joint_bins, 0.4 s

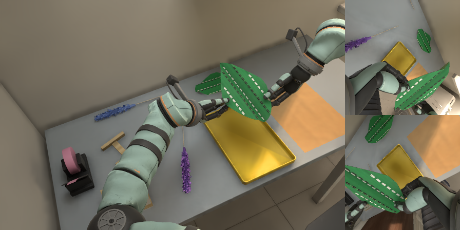R joints 60 51 -42 113 -116 83 -46, 461 -31 1004, 6 97 -25, 2 -25 -97, 11, tips 12 28 104, 17 51 106, 4 52 105. L joints 77 63 -75 97 -59 49 -87, 517 66 1001, -7 -100 0, -16 1 99, 0, tips 12 -34 105, 18 -43 106, 3 -45 105. Torso joints 239. Base. Camera 139 402 1569, 57 -27 -77, -51 -85 -8

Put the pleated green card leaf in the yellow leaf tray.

133 133 129 113 129 124 111 43 128 128 128 128 124 127 128 128 128 128 128 128 128 128 128 128 0 128 128 128 128 128 128 128 128 128 128 128 128 128
